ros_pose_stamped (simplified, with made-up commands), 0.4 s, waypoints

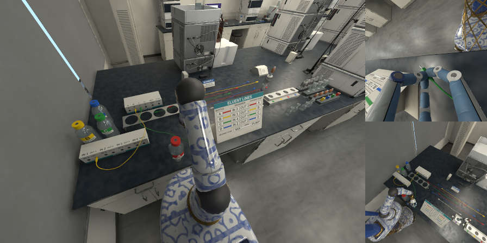R 347 -187 85, -42 -52 -74, 46 59 -67, 1, tips 0 -4 139, 10 2 142, -10 2 143. Base. Camera 13 123 795, 62 -23 -75, -35 -94 0
pose: {position: {x: 0.3468, y: -0.1869, z: 0.0851}, orientation: {x: -0.305, y: -0.883, z: 0.336, w: 0.121}}
gripper: {position: 0.0010}
thumb: {thumb_x: 0.0000, thumb_y: -0.0043, thumb_z: 0.1390}
index: {index_x: 0.0102, index_y: 0.0025, index_z: 0.1425}
middle: {middle_x: -0.0105, middle_y: 0.0021, middle_z: 0.1428}
base: {forward: 0.0000, left: 0.0000, turn_left: 0.000}

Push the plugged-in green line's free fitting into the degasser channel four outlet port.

pose: {position: {x: 0.4310, y: -0.1021, z: 0.1354}, orientation: {x: -0.119, y: -0.958, z: 0.245, w: 0.086}}
gripper: {position: 0.0180}
thumb: {thumb_x: 0.0000, thumb_y: 0.0087, thumb_z: 0.1295}
index: {index_x: -0.0178, index_y: -0.0103, index_z: 0.1183}
middle: {middle_x: 0.0185, middle_y: -0.0106, middle_z: 0.1186}
base: {forward: 0.0001, left: 0.0000, turn_left: 0.000}
